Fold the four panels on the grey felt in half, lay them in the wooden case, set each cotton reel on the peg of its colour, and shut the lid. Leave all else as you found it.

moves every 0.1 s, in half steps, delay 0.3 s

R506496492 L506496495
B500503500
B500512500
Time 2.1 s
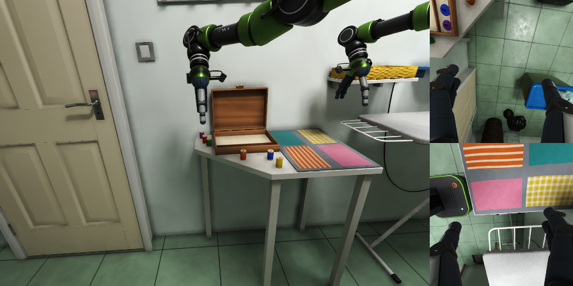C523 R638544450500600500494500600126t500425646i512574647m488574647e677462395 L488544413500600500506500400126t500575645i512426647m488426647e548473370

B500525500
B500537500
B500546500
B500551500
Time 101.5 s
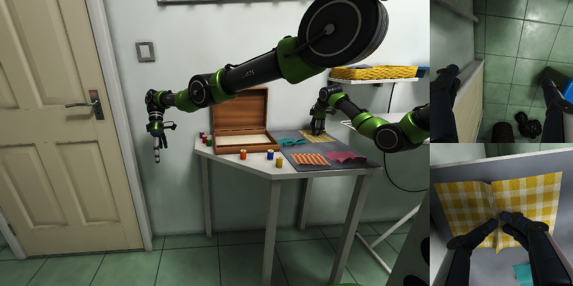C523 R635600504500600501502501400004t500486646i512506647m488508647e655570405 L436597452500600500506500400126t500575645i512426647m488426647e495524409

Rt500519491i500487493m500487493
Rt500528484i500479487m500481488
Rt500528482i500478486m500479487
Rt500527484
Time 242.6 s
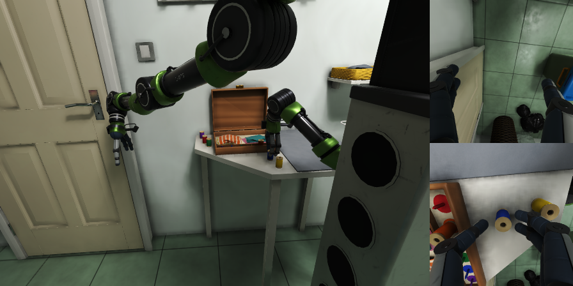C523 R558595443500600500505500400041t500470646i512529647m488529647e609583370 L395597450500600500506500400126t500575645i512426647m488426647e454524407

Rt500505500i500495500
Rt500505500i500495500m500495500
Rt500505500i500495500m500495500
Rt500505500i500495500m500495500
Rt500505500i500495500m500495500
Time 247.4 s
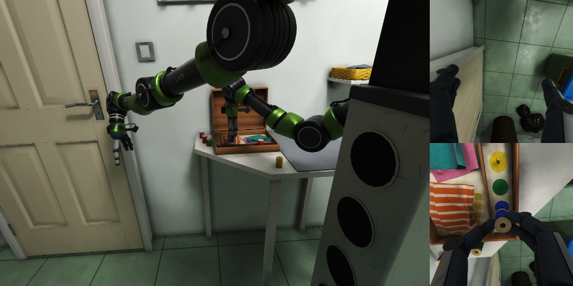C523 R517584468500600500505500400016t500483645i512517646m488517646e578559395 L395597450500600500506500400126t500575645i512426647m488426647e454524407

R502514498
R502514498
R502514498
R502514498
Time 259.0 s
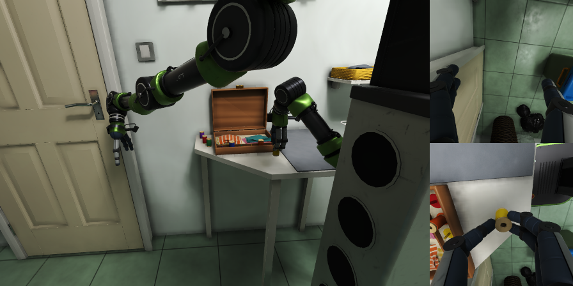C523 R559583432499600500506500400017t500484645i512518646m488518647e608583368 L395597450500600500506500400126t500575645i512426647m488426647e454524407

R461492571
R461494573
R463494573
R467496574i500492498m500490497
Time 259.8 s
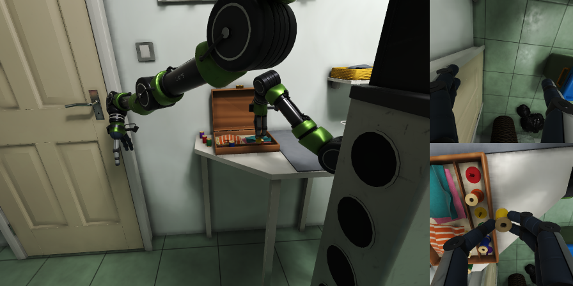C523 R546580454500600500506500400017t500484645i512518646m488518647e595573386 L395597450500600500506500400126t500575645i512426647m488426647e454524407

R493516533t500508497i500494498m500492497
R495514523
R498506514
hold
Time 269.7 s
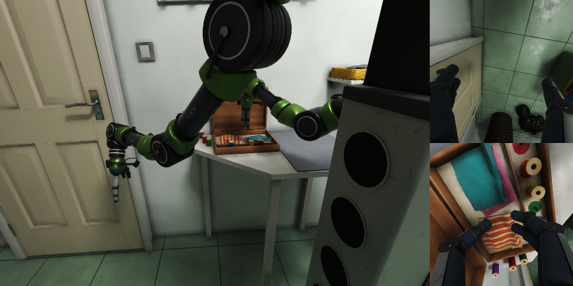C523 R536580489499600500477500403030t500476646i512523647m488523647e580555407 L394625429488599511509512401126t500575645i512426647m488426647e464562385

B500558500
B500555500
B500549500
B500540500
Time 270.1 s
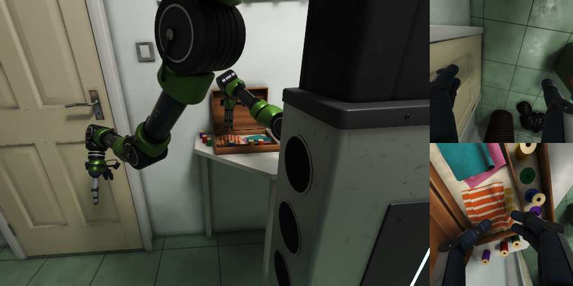C523 R517580488500600500477500403030t500476646i512523647m488523647e559555405 L375626428489599511509512401126t500575645i512426647m488426647e443562384

B500529500
B500517500
hold
hold
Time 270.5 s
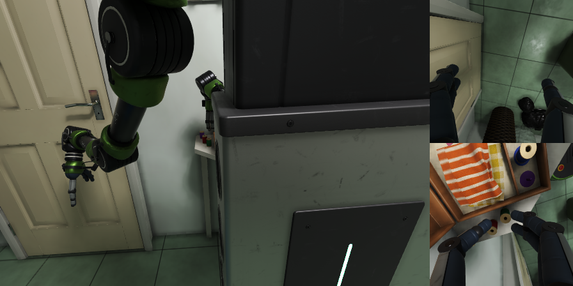C523 R495580486500600500477500403030t500476646i512523647m488523647e539555404 L354626427489599511509512401126t500575645i512426647m488426647e423562382

hold
hold
hold
hold
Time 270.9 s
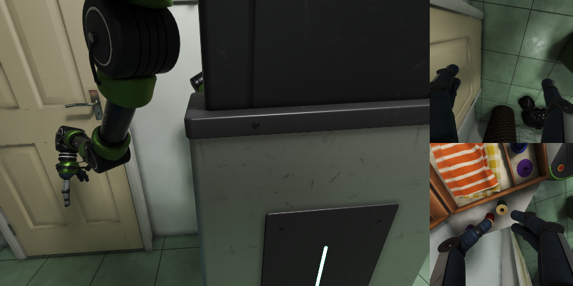C523 R490580486500600500477500403030t500476646i512523647m488523647e535555404 L348626427489599511509512401126t500575645i512426647m488426647e419562382

hold
hold
hold
hold
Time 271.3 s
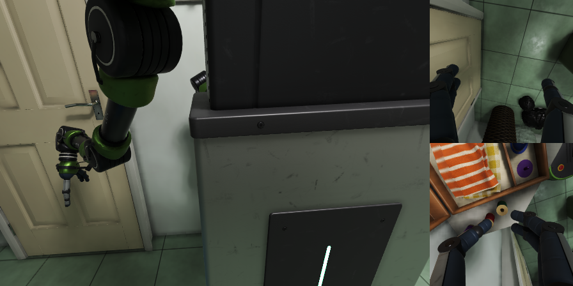C523 R490580486500600500477500403030t500476646i512523647m488523647e535555404 L348626426489599511509512401126t500575645i512426647m488426647e419562382

hold
Rt500497500i500503500m500503500
R502502498t500495500i500505500m500505500
R502506498
R502512498
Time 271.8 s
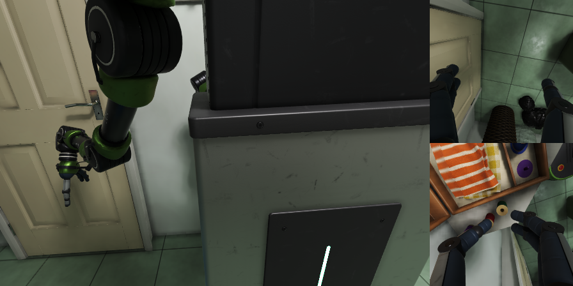C523 R490580486500600500477500403030t500476646i512523647m488523647e535555404 L348626427489599511509512401126t500575645i512426647m488426647e419562382

R502514498
R502514498
R502514498
R502514498
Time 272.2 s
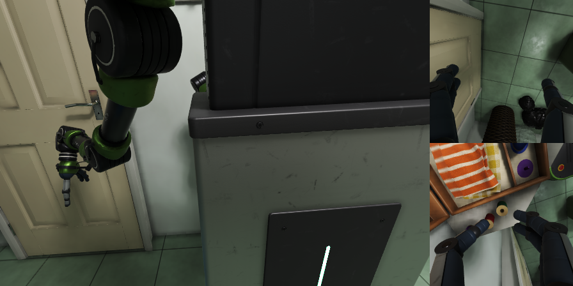C523 R490581486500600500477500403039t500471646i512528647m488527647e535555404 L348626427489599511509512401126t500575645i512426647m488426647e419562382

R502514498
R502514498
R502514498
R502514498
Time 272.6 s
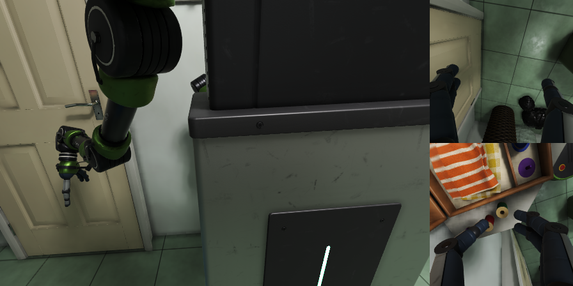C523 R490583486500600500477500403040t500471646i512528647m488528647e535556403 L348626427489599511509512401126t500575645i512426647m488426647e419562382

R502514498
R502514498
R503514496
R503514496
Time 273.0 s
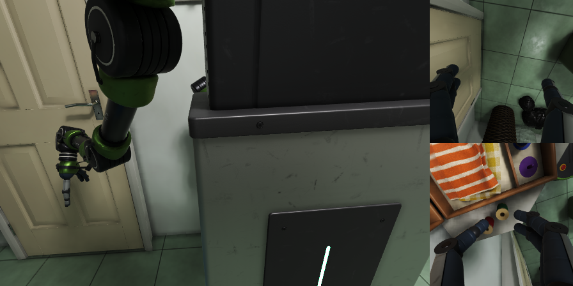C523 R490586486500600500477500403040t500471646i512528647m488528647e536556403 L348626427489599511509512401126t500575645i512426647m488426647e419562382

R502512498
R502512498
R502512500
R502514498
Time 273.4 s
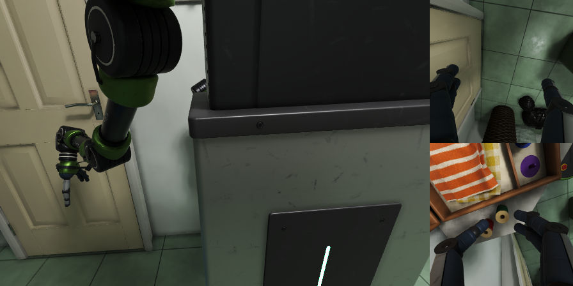C523 R490589486500600500477500403040t500471646i512528647m488528647e536557402 L348626427489599511509512401126t500575645i512426647m488426647e419562382

R502514498
R502514498
R502514498
R502514498
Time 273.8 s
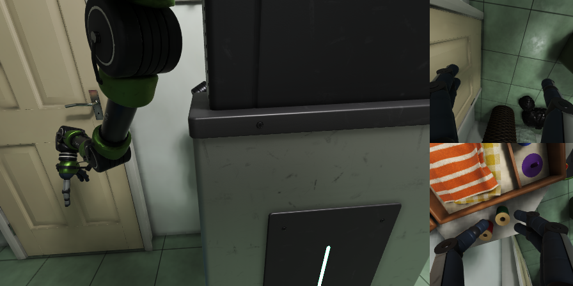C523 R490591486500600500477500403040t500471646i512528647m488528647e537558402 L348626427489599511509512401126t500575645i512426647m488426647e419562382

R502514498500500500500
R502512498
hold
hold
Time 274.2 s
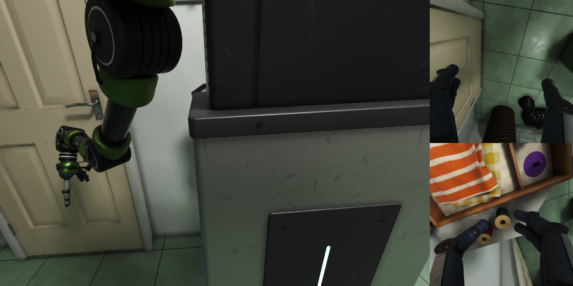C523 R490593486500600500477500403040t500471646i512528647m488528647e537558401 L348626427489599511509512401126t500575645i512426647m488426647e419562382

hold
Rt500501500i500498500m500499500
Rt500505500i500494500m500495500
hold
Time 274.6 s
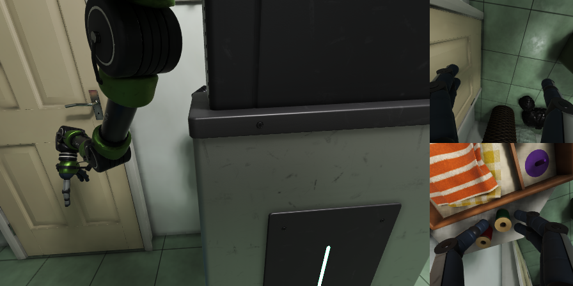C523 R490595486500600500477500403040t500471646i512528647m488528647e537558401 L348626427489599511509512401126t500575645i512426647m488426647e419562382

Rt500505500i500494500m500495500
Rt500505500i500494500m500495500
Rt500505500i500494500m500495500
Rt500505500i500494500m500495500
Rt500505500i500494500m500495500
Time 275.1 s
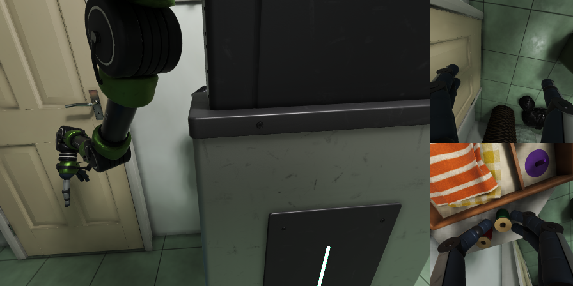C523 R490595486500600500477500403030t500476646i512522647m488523647e537558401 L348626427489599511509512401126t500575645i512426647m488426647e419562382

Rt500505500i500494500m500495500
Rt500501500i500498499m500499500
R500500498t500506497i500495497m500496498
Rt500511495i500491496m500493497
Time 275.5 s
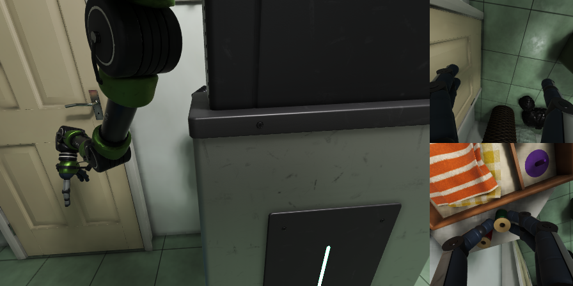C523 R490595486500600500477500403018t500481646i512516648m488517647e537558401 L348626427489599511509512401126t500575645i512426647m488426647e419562382

Rt500514494i500489496m500490496
R502498498
hold
Ri500489496
Rt500511496
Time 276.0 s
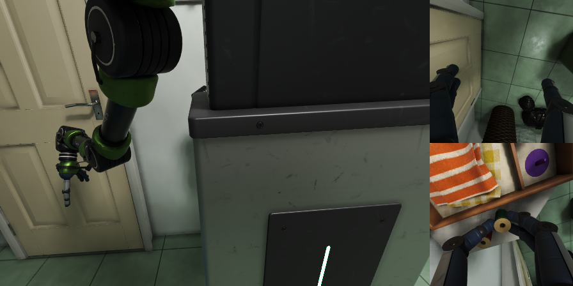C523 R490596486500600500477500403017t500482645i512516647m488517646e537558401 L348626427489599511509512401126t500575645i512426647m488426647e419562382

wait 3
R502490498
R502482498
R502468498
R503456496
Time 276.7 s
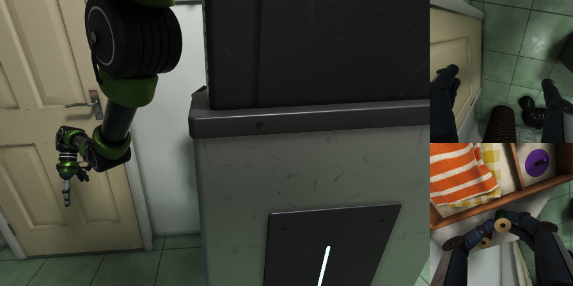C523 R490595486500600500477500403016t500483645i512516647m488517646e537558401 L348626427489599511509512401126t500575645i512426647m488426647e419562382

R507444495
R513436492500498500500
R530438486500494500500
R545444480500490500500
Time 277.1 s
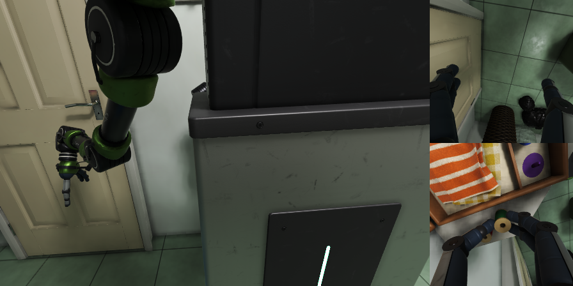C523 R490592486500600500477500403016t500483645i512516647m488517646e537558402 L348626427489599511509512401126t500575645i512426647m488426647e419562382

R563460473500486500500
R571472468500484500500
R576486467498484500500
R578492467498484500500
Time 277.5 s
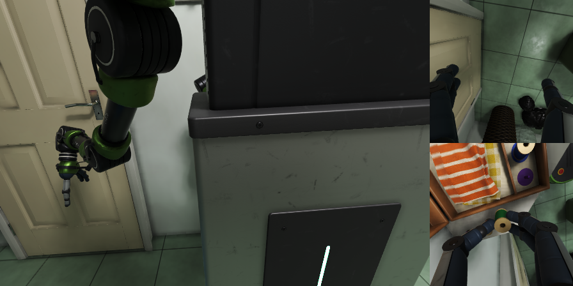C523 R494582485500600500479500402016t500483645i512516647m488517646e538558402 L348626427489599511509512401126t500575645i512426647m488426647e419562382

R578496467498484500500
R578496465500484500500
R578498465500484500500
R576500465500484500500
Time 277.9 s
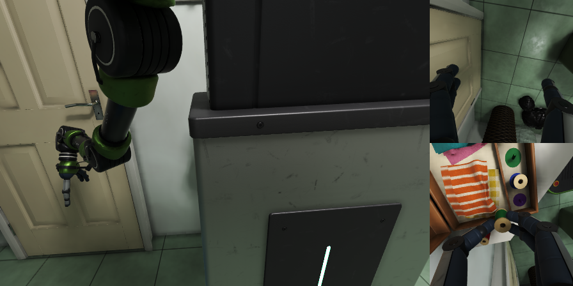C523 R506579479500600500489500401016t500483645i512516647m488517646e544564398 L348626426489599511509512401126t500575645i512426647m488426647e419562382

R572506466500486500500
R563514469500488500500
R552520473500490500500
R544522478500492500500
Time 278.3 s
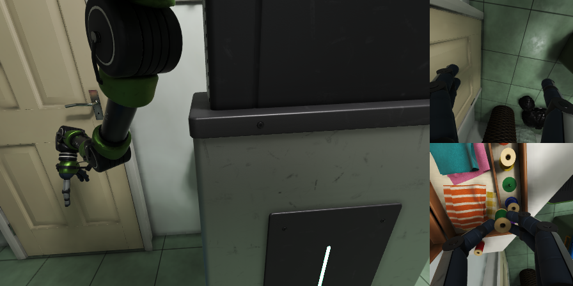C523 R519579474500600500498500400016t500483645i512516647m488517646e552570394 L348626426489599511509512401126t500575645i512426647m488426647e419562382

R533520485500494500500
R524516487
hold
R509504493500498498500
